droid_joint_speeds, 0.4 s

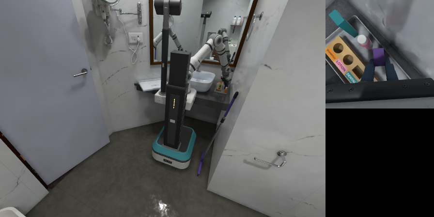R joints 41 40 105 3 10 -3, 532 -411 794, 32 -27 -91, -65 -76 0, 22. Torso joints 427. Base. Camera -1141 -257 1434, 77 30 -56, 38 -93 3

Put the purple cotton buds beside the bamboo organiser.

[0.00, -0.09, 0.00, -0.02, 0.08, 0.02, 0.86, 0.000, 0.000, 0.000, 0.000]
